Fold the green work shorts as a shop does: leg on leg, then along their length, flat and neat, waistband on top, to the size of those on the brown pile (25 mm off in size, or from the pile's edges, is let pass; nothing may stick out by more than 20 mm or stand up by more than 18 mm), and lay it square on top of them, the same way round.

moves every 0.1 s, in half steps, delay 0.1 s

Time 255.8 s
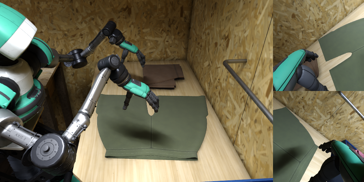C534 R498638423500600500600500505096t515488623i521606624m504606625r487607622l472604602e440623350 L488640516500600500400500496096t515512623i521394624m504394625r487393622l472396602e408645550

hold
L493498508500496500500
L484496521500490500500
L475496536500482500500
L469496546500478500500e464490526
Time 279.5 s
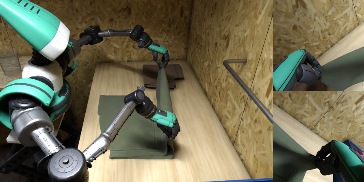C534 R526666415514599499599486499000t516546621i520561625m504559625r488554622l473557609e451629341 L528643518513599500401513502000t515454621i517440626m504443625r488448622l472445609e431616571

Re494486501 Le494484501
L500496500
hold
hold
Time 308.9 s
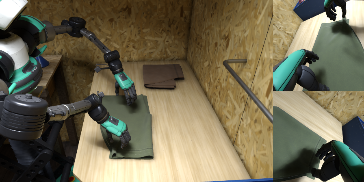C534 R474681419494600500599506492033t515522624i521569626m504569625r488570621l472571609e429590349 L476673487495600505432493573085t515503625i521403626m504403626r488403622l472402606e409603565

R513514485501492497500t500505500
R505518493t500508498i500495499m500497499r500497500l500498500
R504520498t501517495i499490497m500495498
R504522498t500502500i500498500m500498500r500498500l501497500
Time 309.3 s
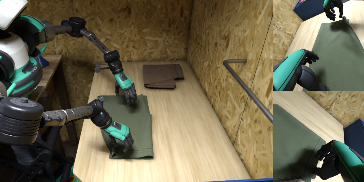C534 R477684416495600500600505498021t515528624i521564625m504565625r488566621l472568609e427591347 L476673487495600505432493573085t515503625i521403626m504403626r488403622l472402606e409603565

R501522497t500501500i500499500
R501522497t499493502i500503501r500499500l500498500
R503520496t500499501i500500501r500498500
R504522498t501508498i500496499m500497499r500497500l500498500
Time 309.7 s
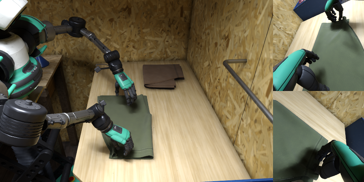C534 R477688416495600500600505498014t515533623i521561625m504563625r488564621l473565609e428593348 L476673487495600505432493573085t515503625i521403626m504403626r488403622l472402606e409603565

R504520498t500501501i500499500m500497500
R503520496t500506499i500496499m500497500
R501512497t499496502i500502501m500500501
Rt500502499i500499500m500499500r500496500l500495500
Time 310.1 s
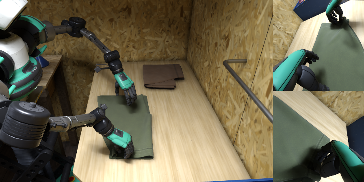C534 R478693415495600500600505498008t515536623i521558625m504560625r488561621l473563609e429595349 L476673487495600505432493573085t515503625i521403626m504403626r488403622l472402606e409603565

Rt501508498i500496499m500498499r500494500l500494500
Rt501507498i500497499l500495500
R500502500t500502500i500499500m500499500
Rt499498501l500499500
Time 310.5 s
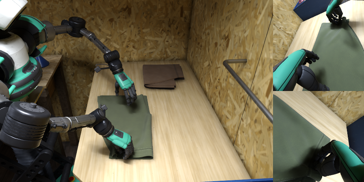C534 R478693415495600500600505498000t516542622i521556624m504558624r488556621l472558609e429596349 L476673487495600505432493573085t515503625i521403626m504403626r488403622l472402606e409603565

Rt499497501r500499500l500499500
R497500499t500497501i500502501m500501501r499501500l500501500
R496500500t500495501i500503501r499503500l500503500
R494502501t499489502i500509501m500506501r500509500l500507500
R494502501t499494501i500504500m499501500r500504500l500504500
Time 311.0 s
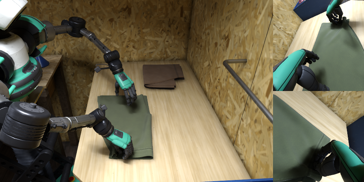C534 R478693415495600500600505498005t516538623i521557625m504559625r487557621l472559609e429596349 L476673487495600505432493573085t515503625i521403626m504403626r488403622l472402606e409603565

R493502499t500491501i500508501m499506500r500507500l500508500
R493500499t500495500i501506501m500503500r500502500l500503500
R491502500t500489500i501510501m500508500r500507500l500507500
R493502499t500493501i501507501m500504501r500502500l500501500
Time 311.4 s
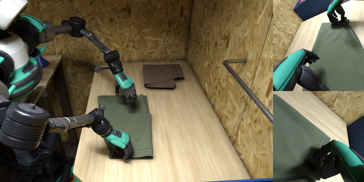C534 R477693415495600500600505498018t515530624i521563625m504564625r487564621l472566609e428596349 L476673487495600505432493573085t515503625i521403626m504403626r488403622l472402606e409603565

R493502499t500489500i500511500m500509500r500506500l500506500
R493502499t500492500i500508500m500507500r500502500l500503500
R494502501t500488499i500513500m500511500r500507500l500508500
R496502500i500510500r500504500l500504500
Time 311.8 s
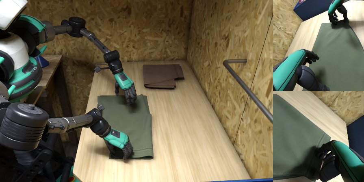C534 R475693415495600500600505498037t515520624i521572625m504573625r487569621l472572609e428596348 L476673487495600505432493573085t515503625i521403626m504403626r488403622l472402606e409603565

R496500500t500488499i500514499m500512500r500509500l500508500
R495502498i500512500r500506500
R495502498t500494500i500512499m500510500r500507500l501507500
R493502499t500500501i500509500m500508500r500502500l501502500
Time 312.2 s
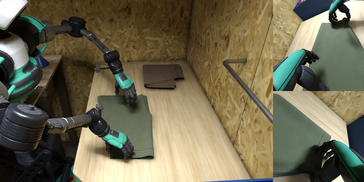C534 R474693415495600500600505498062t515508623i521585625m504585624r487578621l472581610e428596348 L476673487495600505432493573085t515503625i521403626m504403626r488403622l472402606e409603565

R493500499t500502501i500502500m500503500r500501500l500501500
R496500500t500501501i500498501m500499501r500503500l500503500
R496500500i500497501m500497501r500506500l500505500
R494502501t500498500m500498501r500507500l500506499
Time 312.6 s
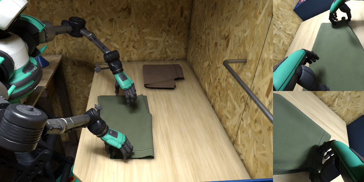C534 R473693415495600500600505498066t515508624i521589625m504589625r487582621l472585610e427596347 L476673487495600505432493573085t515503625i521403626m504403626r488403622l472402606e409603565

R491502500t500497500i500501500m500501500r500506500l500505499
R491502500t500498500i500500501m500500501r500503500l500503500
R491502500t500495500i500504500m500504500r500504500l500504499
R491502500t500498500i500501500m500501500r500501500l500501500
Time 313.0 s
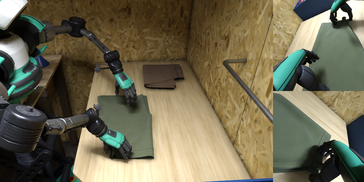C534 R472693415496600500600504498069t515506624i521590626m504590626r487589621l472591609e427596347 L476673487495600505432493573085t515503625i521403626m504403626r488403622l472402606e409603565

R491502500t500495500i500505500m500505500r500505500l500505498
R493502499t500498500i500502500m500502500r500502500l500502499
R493502499t500494500i500506500m500506500r500506500l500505498
R493502499i501506500m500505500
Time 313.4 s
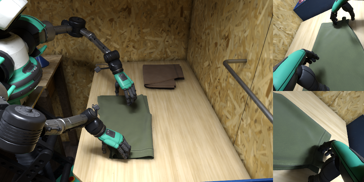C534 R470693415496600500600504498079t515501624i521595625m504595625r487593621l472594607e426596347 L476673487495600505432493573085t515503625i521403626m504403626r488403622l472402606e409603565

Rm500504500
hold
R500500500i500501499
Ri500500499m499500500
Rt500501500i500501499r500499500l500499500
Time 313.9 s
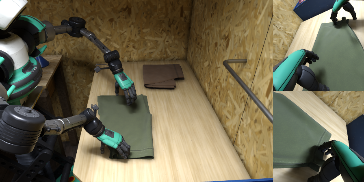C534 R469693415496600500600504498088t515497624i521599626m504600625r487597622l472598606e426597346 L476673487495600505432493573085t515503625i521403626m504403626r488403622l472402606e409603565

R502494499i500498500r500497500l500497501
R502484499t500510501i500494501m500497500r500496500l500497502
R503478501t500503500m500496501
R503476501t500503499i500494500m500494500r500497500l500497501
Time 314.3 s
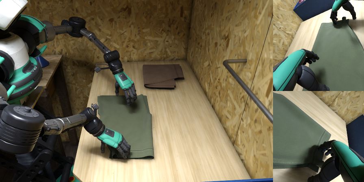C534 R469692415495600500600505498086t515498624i521598625m504599625r487595621l472596606e426596346 L476673487495600505432493573085t515503625i521403626m504403626r488403622l472402606e409603565

R503474501t500501499i500496500m500495500r500497500l500497501
R504474500t500503500i500496500m500495500r500496500l500499501
R504482500500498500500t500504500i500496500m500495500r500496500l500499500
R506492499500496500500t500504500i500496500m500495500r500496500l500499500
